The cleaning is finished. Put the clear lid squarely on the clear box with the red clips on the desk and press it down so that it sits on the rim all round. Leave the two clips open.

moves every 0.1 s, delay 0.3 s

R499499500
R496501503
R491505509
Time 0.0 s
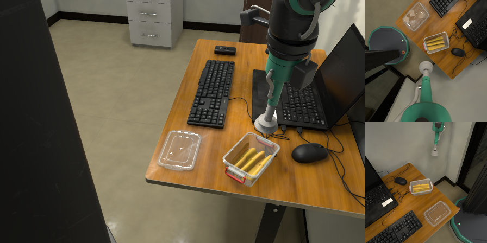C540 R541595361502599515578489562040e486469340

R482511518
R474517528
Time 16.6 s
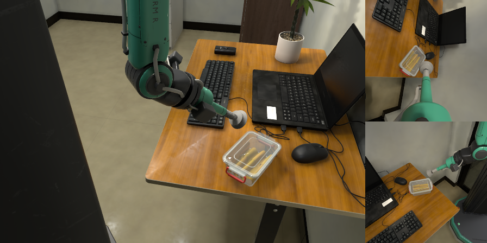C540 R532610384567564536568427505040e482487357

done
